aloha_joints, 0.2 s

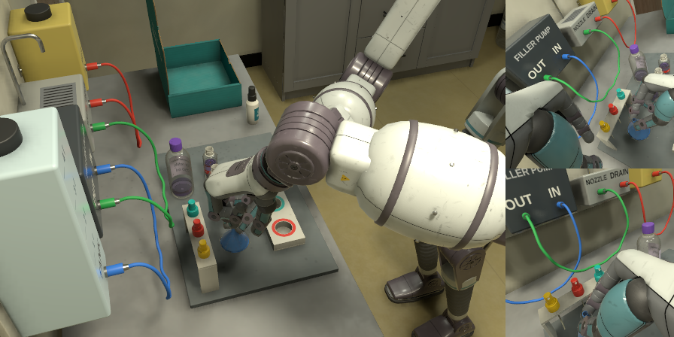R joints 44 3 -50 98 -22 -79 112, 732 162 113, 51 49 -71, 69 -72 0, 0, tips 23 45 153, 25 70 155, 9 56 78. L joints 77 56 -56 97 79 -66 -4, 744 280 239, -8 0 -100, -78 62 6, 10, tips 21 -37 153, 24 -80 155, 9 -54 93. Torso joints 517. Base. Camera 890 853 901, -20 -71 -67, -96 29 -2
[1.344, 0.971, -0.984, 1.688, 1.377, -1.153, -0.063, 0.08, 0.021, -0.037, 0.153, 0.024, -0.080, 0.155, 0.009, -0.054, 0.093, 0.765, 0.057, -0.866, 1.718, -0.387, -1.375, 1.957, 0.00, 0.023, 0.045, 0.153, 0.025, 0.070, 0.155, 0.009, 0.056, 0.078, 0.517, 0.000, 0.000, 0.000]

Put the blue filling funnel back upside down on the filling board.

[1.312, 1.006, -0.966, 1.708, 1.376, -1.075, -0.133, 0.08, 0.021, -0.037, 0.153, 0.024, -0.080, 0.155, 0.009, -0.054, 0.093, 0.748, 0.065, -0.875, 1.686, -0.405, -1.332, 1.987, 0.00, 0.026, 0.057, 0.149, 0.027, 0.057, 0.151, 0.009, 0.056, 0.078, 0.517, 0.000, 0.000, 0.000]
